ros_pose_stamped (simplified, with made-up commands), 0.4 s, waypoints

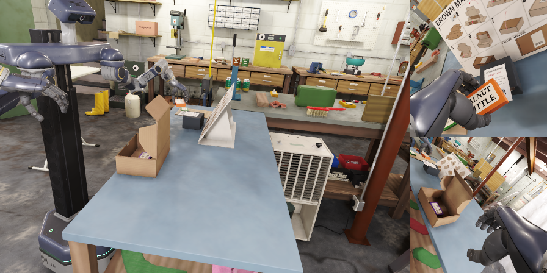R 455 -418 310, 19 29 -94, 51 79 35, 50, tips 15 14 124, 21 79 125, 4 80 125, -13 80 121, -27 82 109. L 362 461 138, 1 1 -100, -80 -60 -1, 52, tips 16 -11 124, 21 -78 125, 4 -78 125, -13 -78 121, -28 -75 109. Base. Camera 1175 -890 575, -39 84 -38, 89 45 7
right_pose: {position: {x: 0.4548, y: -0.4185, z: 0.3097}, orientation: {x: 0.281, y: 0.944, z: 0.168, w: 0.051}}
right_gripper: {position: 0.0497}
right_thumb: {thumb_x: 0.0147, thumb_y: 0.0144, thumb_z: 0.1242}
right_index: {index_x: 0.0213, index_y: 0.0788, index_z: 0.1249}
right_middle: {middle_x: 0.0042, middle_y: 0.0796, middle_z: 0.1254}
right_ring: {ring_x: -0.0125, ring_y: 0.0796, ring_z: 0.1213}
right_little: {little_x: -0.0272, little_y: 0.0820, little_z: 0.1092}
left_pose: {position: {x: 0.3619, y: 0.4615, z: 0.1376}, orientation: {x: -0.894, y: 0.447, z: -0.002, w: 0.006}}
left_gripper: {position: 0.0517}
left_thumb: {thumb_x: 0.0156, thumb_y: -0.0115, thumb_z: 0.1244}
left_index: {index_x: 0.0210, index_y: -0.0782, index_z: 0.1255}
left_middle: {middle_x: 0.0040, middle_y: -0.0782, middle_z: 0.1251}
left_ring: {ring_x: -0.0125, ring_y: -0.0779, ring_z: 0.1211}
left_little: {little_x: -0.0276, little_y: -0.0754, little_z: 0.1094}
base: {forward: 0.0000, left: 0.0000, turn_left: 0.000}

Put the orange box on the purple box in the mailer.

right_pose: {position: {x: 0.4546, y: -0.4186, z: 0.3096}, orientation: {x: 0.281, y: 0.944, z: 0.168, w: 0.052}}
right_gripper: {position: 0.0500}
right_thumb: {thumb_x: 0.0148, thumb_y: 0.0141, thumb_z: 0.1242}
right_index: {index_x: 0.0214, index_y: 0.0788, index_z: 0.1249}
right_middle: {middle_x: 0.0042, middle_y: 0.0793, middle_z: 0.1254}
right_ring: {ring_x: -0.0125, ring_y: 0.0798, ring_z: 0.1214}
right_little: {little_x: -0.0273, little_y: 0.0814, little_z: 0.1091}
left_pose: {position: {x: 0.3709, y: 0.3191, z: 0.1393}, orientation: {x: -0.884, y: 0.467, z: -0.010, w: 0.014}}
left_gripper: {position: 0.0370}
left_thumb: {thumb_x: 0.0154, thumb_y: -0.0263, thumb_z: 0.1227}
left_index: {index_x: 0.0209, index_y: -0.0706, index_z: 0.1247}
left_middle: {middle_x: 0.0042, middle_y: -0.0736, middle_z: 0.1244}
left_ring: {ring_x: -0.0124, ring_y: -0.0757, ring_z: 0.1207}
left_little: {little_x: -0.0275, little_y: -0.0750, little_z: 0.1094}
base: {forward: -0.0001, left: 0.0001, turn_left: 0.000}
